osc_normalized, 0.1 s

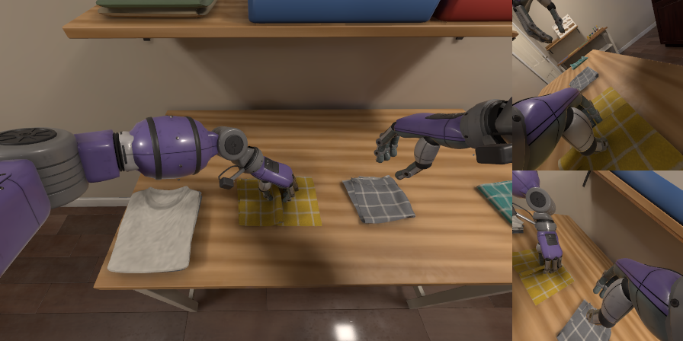R 423 -264 1003, 0 0 -100, 93 38 0, 30, tips 15 24 124, 21 69 125, 4 69 125, -12 70 122. L 461 -59 818, -1 -9 -100, 6 99 -9, 26, tips 15 -26 124, 21 -67 125, 4 -67 125, -12 -67 122. Base. Head 0 52. Camera 159 0 1316, 62 0 -78, 0 -100 0

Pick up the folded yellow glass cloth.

[0.000, 0.000, 0.000, 0.000, 0.000, 0.000, 0.36, 0.000, 0.000, 0.000, 0.000, 0.000, 0.000, 0.000, 0.000, 0.000, 0.000, 0.000, 0.000, 0.001, -0.001, -0.007, 0.047, 0.005, -0.001, 0.46, 0.000, 0.000, 0.000, 0.000, 0.000, 0.000, 0.000, 0.000, 0.000, 0.000, 0.000, 0.000, 0.000, 0.000, 0.000, 0.000, 0.000]
